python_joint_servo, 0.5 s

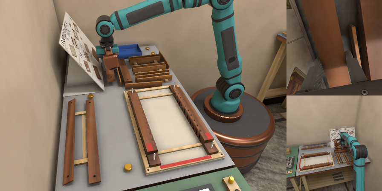R joints 0 17 92 0 72 -94, 814 -7 38, 0 0 -100, -100 -7 0, 39. Camera 793 966 607, -13 -77 -62, -99 16 2
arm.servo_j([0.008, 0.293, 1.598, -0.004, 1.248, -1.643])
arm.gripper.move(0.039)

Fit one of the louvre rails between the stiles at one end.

arm.servo_j([-0.075, 0.237, 1.573, -0.004, 1.331, -1.395])
arm.gripper.move(0.029)
